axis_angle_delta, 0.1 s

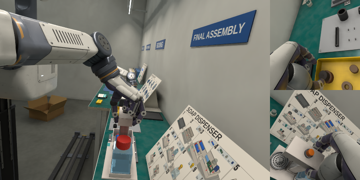R 463 -231 249, 0 0 -100, 100 1 0, 36, tips 15 21 124, 24 72 125, 6 72 125, -10 43 56, -22 42 51. L 538 402 70, -2 0 -100, -51 86 1, 24, tips 15 -20 124, 15 -74 125, 6 -43 74, -9 -41 66, -21 -39 59. Base. Camera 441 -680 447, 9 97 -22, 99 -6 12

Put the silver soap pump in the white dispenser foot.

right position: 0.0 0.0 0.1; gripper: 2.1; thumb: 0.3 3.0 -1.0; index: -0.2 -1.5 -0.4; middle: -0.1 -1.4 -0.5; ring: 0.0 0.0 0.0; little: 0.0 0.0 0.0
left position: 1.3 -3.3 1.0; rotation: 0.00 0.00 1.00 0.5; gripper: 2.4; thumb: 0.0 0.0 0.0; index: 0.0 0.0 0.0; middle: 0.0 -0.1 0.0; ring: 0.0 0.0 -0.1; little: -0.1 0.0 -0.1
